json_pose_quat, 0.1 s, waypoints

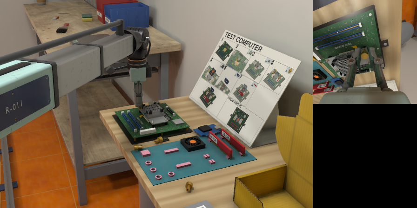R 619 644 65, 1 0 -100, 26 97 0, 19. Base. Camera 205 -542 628, 34 84 -42, 93 -38 -1
{"arm": {"position": [0.619, 0.644, 0.065], "rotation": [0.003, 0.131, 0.991, 0.000], "gripper": 0.019}, "base": [0.000, 0.000, 0.000]}

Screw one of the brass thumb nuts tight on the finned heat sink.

{"arm": {"position": [0.636, 0.635, 0.065], "rotation": [0.002, 0.139, 0.990, 0.001]}}
